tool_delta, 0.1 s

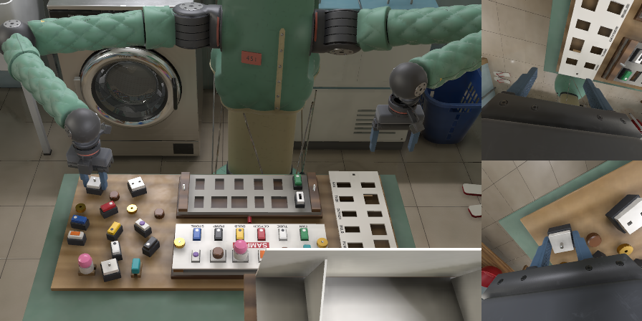R -381 1196 1181, 0 100 1, 98 0 -18, 41. L 412 1050 1187, 0 100 0, -100 0 -2, 90. Base. Camera 1232, 1 68 73, 100 -2 0

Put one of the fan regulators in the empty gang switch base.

R500500492500500500491 L500500500 B500500500
